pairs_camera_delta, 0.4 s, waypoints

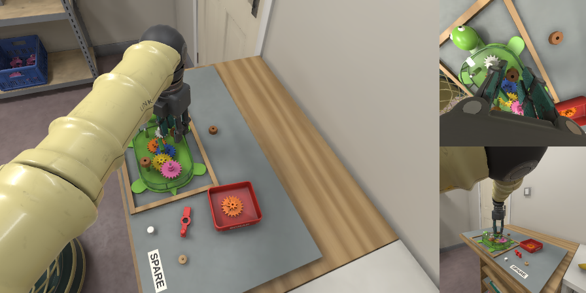R -118 -46 657, -6 58 81, 88 41 -23, 32. Camera 594, 6 -58 -81

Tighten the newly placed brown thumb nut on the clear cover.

position x=-1 y=+0 z=+0 rotation rx=+0.0 ry=+0.0 rz=+0.1 grip=-32
